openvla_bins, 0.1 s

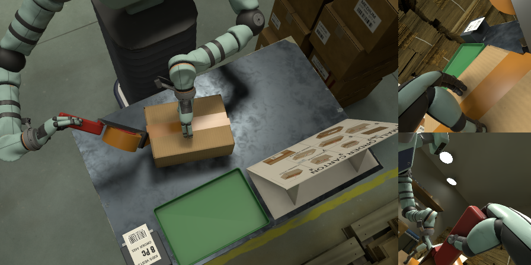R -345 -27 1122, 86 -12 50, 42 -38 -82, 12, tips 24 26 103, 13 53 105, 4 48 102. L -46 -26 1277, -2 38 92, -20 -91 37, 63, tips 13 -1 105, 18 -77 105, 3 -77 105. Base. Camera 2092, 2 -37 -93

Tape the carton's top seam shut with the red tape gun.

128 128 128 128 129 129 1 127 128 128 128 127 128 128 128 128 128 128 128 128 128 128 203 128 128 128 128 128 128 128 128 128 128 128 128
